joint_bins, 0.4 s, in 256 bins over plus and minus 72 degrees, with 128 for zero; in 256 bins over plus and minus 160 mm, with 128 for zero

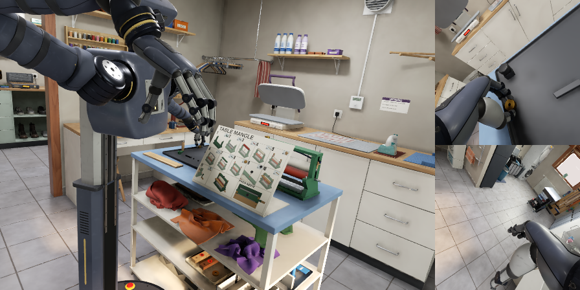R joints 41 119 -26 120 108 -58 17, 392 -444 416, 0 0 -100, 100 0 0, 96, tips 15 -12 123, 21 106 124, 4 106 125, -13 107 122, -28 104 102. L joints 118 129 -131 46 109 -29 -30, 10 858 26, 1 2 -100, -48 -88 -2, 16, tips 15 -32 124, 24 -64 125, 6 -62 125, -10 -41 58, -21 -40 53. Torso joints 813. Base. Camera 579 -872 499, -24 94 -24, 96 27 10

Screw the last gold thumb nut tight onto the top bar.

127 128 129 128 128 128 129 255 128 128 128 128 128 128 128 128 128 128 128 128 128 128 128 105 124 140 145 126 124 148 4 129 127 128 128 128 128 128 128 128 127 127 127 128 127 127 128 128 128 128
